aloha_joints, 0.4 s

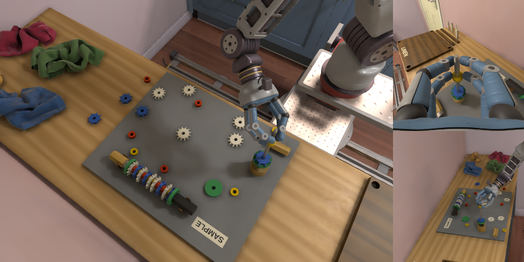R joints 42 20 128 72 72 -57, 725 -94 238, 54 73 -42, 81 -59 1, 4, tips 18 -11 146, 18 9 145, -18 16 147, -18 -20 148. Torso joints 418. Base. Camera 1074 -55 853, -37 -30 -88, -57 82 -4
[0.728, 0.357, 2.231, 1.258, 1.257, -0.998, 0.04, 0.018, -0.011, 0.146, 0.018, 0.009, 0.145, -0.018, 0.016, 0.147, -0.018, -0.020, 0.148, 0.418, 0.000, 0.000, 0.000]

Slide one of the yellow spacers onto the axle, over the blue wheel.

[0.725, 0.537, 2.257, 1.332, 1.196, -1.208, 0.03, 0.018, -0.011, 0.147, 0.018, 0.009, 0.145, -0.018, 0.010, 0.145, -0.018, -0.013, 0.146, 0.418, 0.000, 0.000, 0.000]
